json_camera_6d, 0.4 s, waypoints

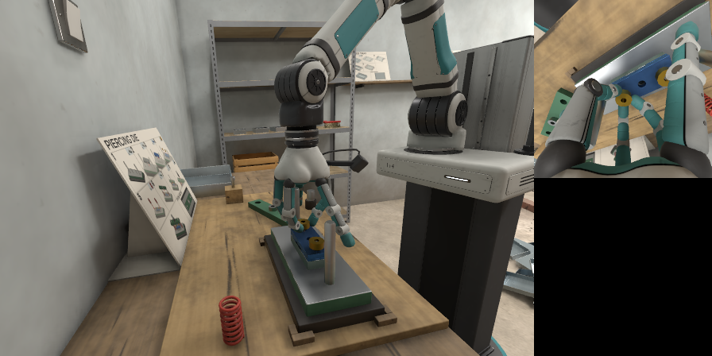R 71 85 475, 6 96 26, -96 13 -26, 20, tips 0 -17 145, 100 -33 140, 12 14 146, -10 15 146, -96 -31 142. Base. Camera 1112, -6 -96 -26
{"arm": {"position": [0.071, 0.085, 0.475], "rotation": [0.279, 0.237, -0.930, -0.958, 0.128, -0.255], "gripper": 0.020, "thumb": [0.000, -0.017, 0.145], "index": [0.100, -0.033, 0.140], "middle": [0.012, 0.014, 0.146], "ring": [-0.010, 0.015, 0.146], "little": [-0.096, -0.031, 0.142]}, "base": [0.000, 0.000, 0.000]}

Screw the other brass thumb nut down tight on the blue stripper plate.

{"arm": {"position": [0.071, 0.085, 0.475], "rotation": [0.342, 0.226, -0.912, -0.938, 0.145, -0.316], "gripper": 0.022, "thumb": [0.000, -0.018, 0.145], "index": [0.100, -0.033, 0.140], "middle": [0.012, 0.016, 0.146], "ring": [-0.011, 0.015, 0.146], "little": [-0.097, -0.031, 0.142]}, "base": [0.000, 0.000, 0.000]}
